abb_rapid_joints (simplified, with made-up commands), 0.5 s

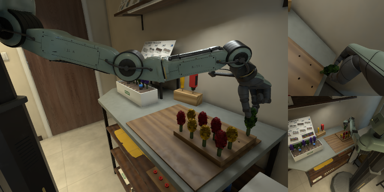R joints 81 64 36 16 -64 -45, 258 -820 149, -15 -15 -98, 74 -68 0, 19, tips 20 28 149, 20 80 150, 8 53 85, -13 49 75. Torso joints 613. Base. Camera -368 -574 446, 89 27 -35, 27 -96 -8
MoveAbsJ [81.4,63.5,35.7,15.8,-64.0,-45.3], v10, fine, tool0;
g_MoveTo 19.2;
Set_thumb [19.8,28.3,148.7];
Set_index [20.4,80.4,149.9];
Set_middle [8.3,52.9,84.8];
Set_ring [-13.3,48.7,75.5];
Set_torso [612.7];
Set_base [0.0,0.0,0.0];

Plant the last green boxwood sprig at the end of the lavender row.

MoveAbsJ [79.7,61.6,51.3,13.4,-76.8,-39.9], v150, fine, tool0;
g_MoveTo 4.3;
Set_thumb [21.5,41.6,145.6];
Set_index [22.4,67.6,147.0];
Set_middle [8.4,52.9,77.9];
Set_ring [-13.3,50.0,69.4];
Set_base [-0.1,0.0,0.0];
